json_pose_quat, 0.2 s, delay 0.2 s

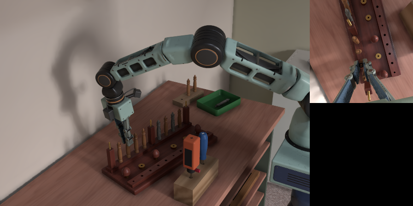R 619 158 114, -4 -18 -98, -97 24 0, 13. Base. Camera -139 1143 938, 47 -74 -48, -85 -52 -4
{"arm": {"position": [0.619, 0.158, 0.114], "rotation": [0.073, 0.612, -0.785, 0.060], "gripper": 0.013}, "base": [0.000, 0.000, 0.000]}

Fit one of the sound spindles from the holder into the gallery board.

{"arm": {"position": [0.618, 0.157, 0.113], "rotation": [0.079, 0.612, -0.784, 0.058], "gripper": 0.027}}
